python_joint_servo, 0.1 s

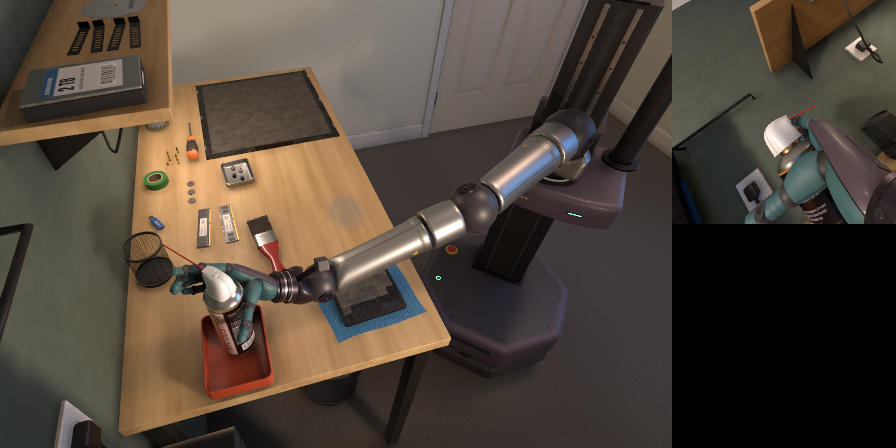R joints 21 94 -59 20 -122 38 -105, 842 -440 928, 99 -3 14, -9 -87 48, 96, tips 28 -26 117, 24 128 112, 1 111 122, -14 110 121, -24 100 104. Torso joints 531. Camera 1052 -80 1520, -60 -33 -73, -49 87 0
arm.servo_j([0.373, 1.645, -1.031, 0.354, -2.125, 0.665, -1.836])
arm.gripper.move(0.096)
arm.move_thumb(0.028, -0.026, 0.117)
arm.move_index(0.024, 0.128, 0.112)
arm.move_middle(0.001, 0.111, 0.122)
arm.move_ring(-0.014, 0.110, 0.121)
arm.move_little(-0.024, 0.100, 0.104)
torso.move(0.531)

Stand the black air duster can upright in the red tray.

arm.servo_j([0.321, 1.611, -1.034, 0.472, -2.153, 0.643, -1.723])
arm.move_thumb(0.031, -0.025, 0.117)
arm.move_middle(0.001, 0.112, 0.122)
arm.move_little(-0.025, 0.103, 0.103)
